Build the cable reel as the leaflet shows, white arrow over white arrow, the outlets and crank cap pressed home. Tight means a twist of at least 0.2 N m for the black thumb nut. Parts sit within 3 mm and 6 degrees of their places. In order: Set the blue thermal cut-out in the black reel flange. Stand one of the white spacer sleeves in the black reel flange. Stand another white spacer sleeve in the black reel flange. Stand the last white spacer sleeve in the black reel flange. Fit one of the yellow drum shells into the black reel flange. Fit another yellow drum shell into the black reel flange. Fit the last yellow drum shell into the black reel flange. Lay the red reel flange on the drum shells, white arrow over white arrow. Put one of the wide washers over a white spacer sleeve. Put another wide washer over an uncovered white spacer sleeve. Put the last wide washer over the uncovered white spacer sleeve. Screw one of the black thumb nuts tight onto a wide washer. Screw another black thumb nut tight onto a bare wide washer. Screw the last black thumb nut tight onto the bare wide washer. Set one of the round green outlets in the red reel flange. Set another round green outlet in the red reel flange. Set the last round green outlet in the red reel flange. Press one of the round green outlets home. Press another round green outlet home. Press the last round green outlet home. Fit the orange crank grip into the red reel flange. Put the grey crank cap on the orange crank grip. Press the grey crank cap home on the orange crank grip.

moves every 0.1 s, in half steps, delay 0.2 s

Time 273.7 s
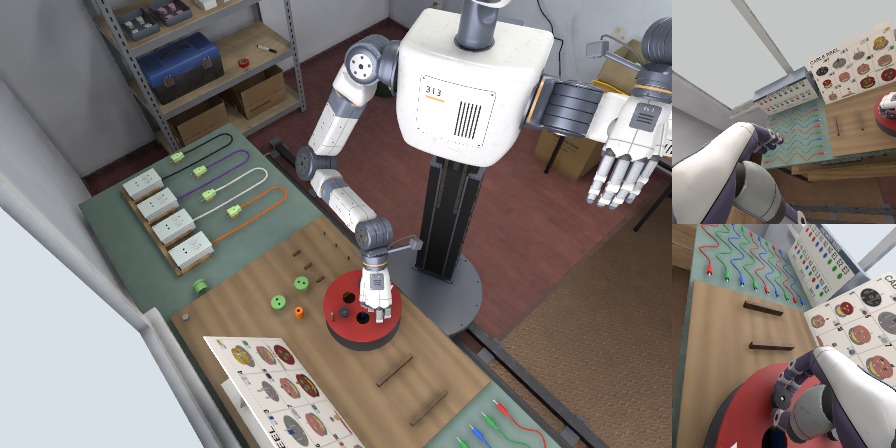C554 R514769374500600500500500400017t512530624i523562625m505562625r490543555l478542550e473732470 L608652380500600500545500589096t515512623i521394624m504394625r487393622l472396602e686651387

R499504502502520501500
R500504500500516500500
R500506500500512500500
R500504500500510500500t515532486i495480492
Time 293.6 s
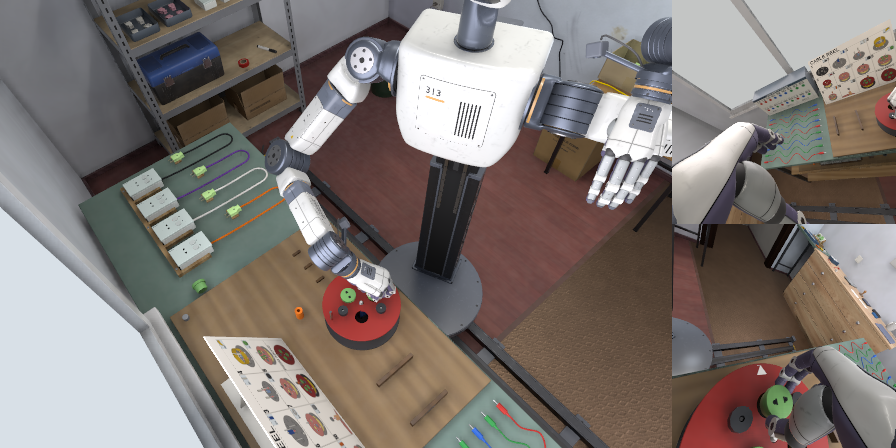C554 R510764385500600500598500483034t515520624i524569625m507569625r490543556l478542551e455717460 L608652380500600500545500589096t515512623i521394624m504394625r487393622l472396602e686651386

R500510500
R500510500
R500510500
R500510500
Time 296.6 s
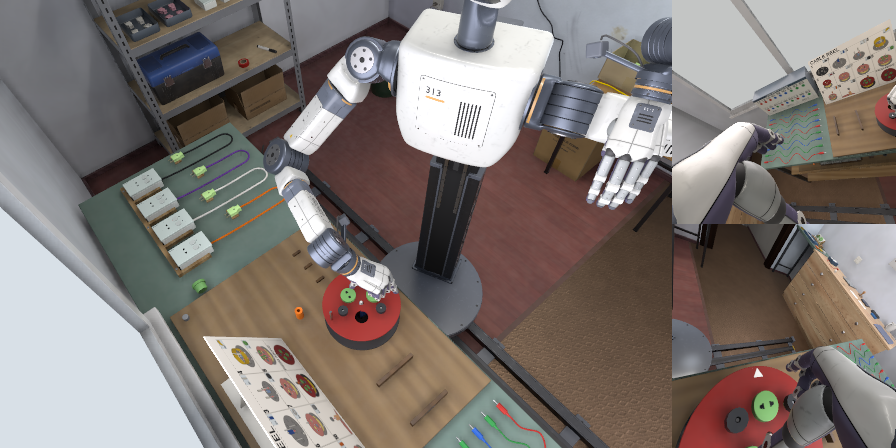C554 R510761384500600500598500483070t515489623i515604624m506543579r490540566l479539560e454716460 L608652380500600500545500589096t515512623i521394624m504394625r487393622l472396602e686651386

hold
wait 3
R490500501502506501500t500513501i500492501
R482502503503510499500t500517501i500488501
R476502504503512499500t500515501i500489501
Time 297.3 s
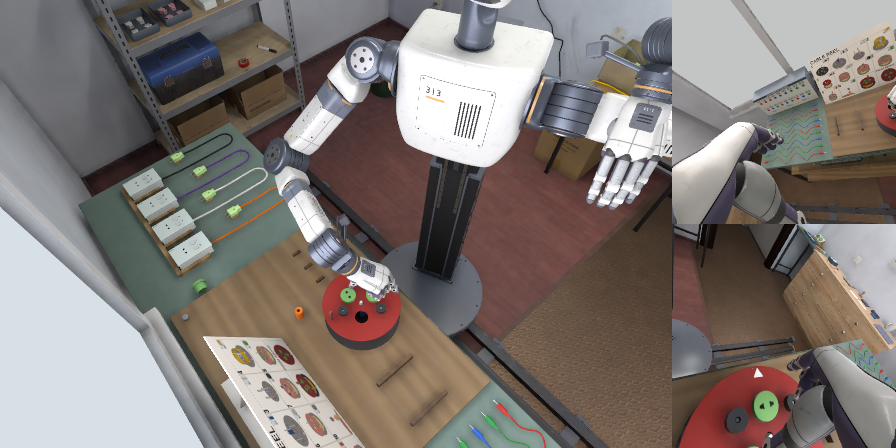C554 R510761384500600500598500482070t515488623i515604624m506544575r490540566l479539560e454716460 L608652380500600500545500589096t515512623i521394624m504394625r487393622l472396602e686651386

R471502505503514499500t500512500i500493499
R455502507503522499500t500506500i500492499
R440506509504530498500t500501500i500501500
R429508511507536497500t500507500i500497500m500500499r500500499l500500499
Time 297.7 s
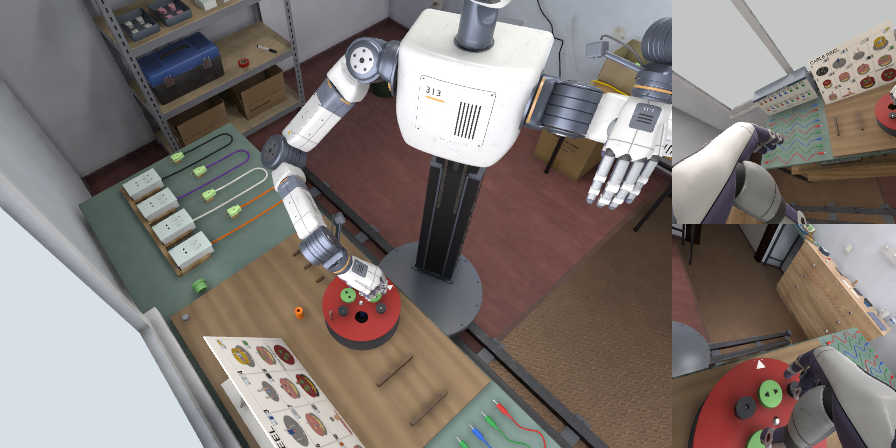C554 R504761385501600502596500472043t515508624i515589626m506544575r490540566l479539560e452716463 L608652380500600500545500589096t515512623i521394624m504394625r487393622l472396602e686651386

R424508511507538497500t500502500i500496500r499500500l501500500
R423506513507538497500i500497500r500500501
R426506512505538496500i500501500r500500501l500500501
R426506512505538496500t500507500i500494500r500500499l500500499
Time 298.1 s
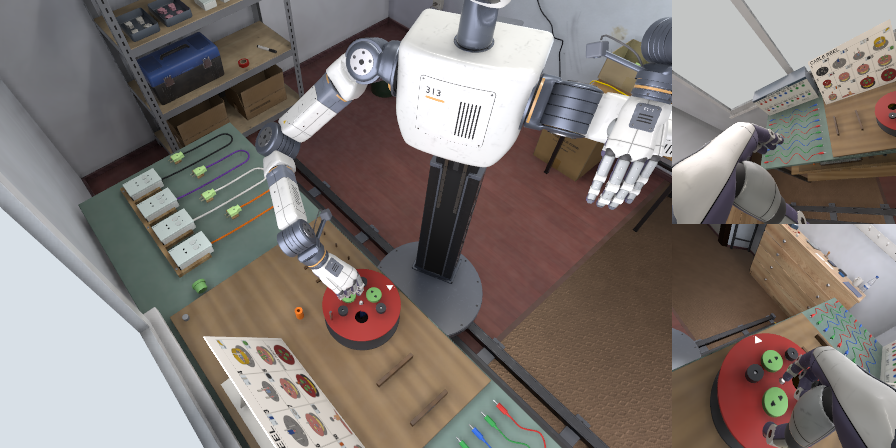C554 R489762388504600506586500448037t515512624i515584626m506544574r490540566l479539559e448713473 L608652380500600500545500589096t515512623i521394624m504394625r487393622l472396602e686651386

R423508513505538496500t500501500i500497500m500500501r500500499l500499500
R423508513505536496500t500505500i500495500m499500500l500500499
R425506514505536496500t500496500i500501500r500500501l500500501
R426506512505538496500
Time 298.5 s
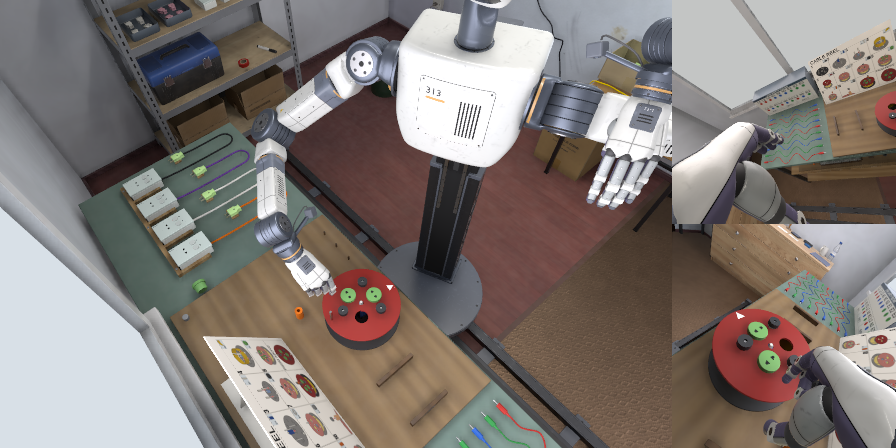C554 R473764391509599508568500427033t515515624i515581626m506544574r490540565l479539559e445710482 L608652380500600500545500589096t515512623i521394624m504394625r487393622l472396602e686651386

R426506512503538495500
R423506513503538495500m501500500
R425508514502536494500
R425508514502538494500
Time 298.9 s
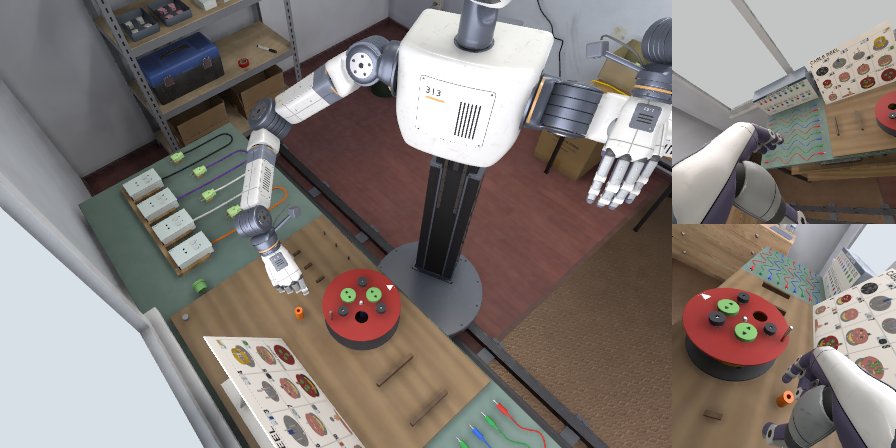C554 R458765393515599508545500411036t515511624i515582626m506544574r490540566l478539560e443706489 L608652380500600500545500589096t515512623i521394624m504394625r487393622l472396602e686651386

R428508513502538494500
R425506514502538494500e493482519
R426506512502536494500
R425506514502536494500
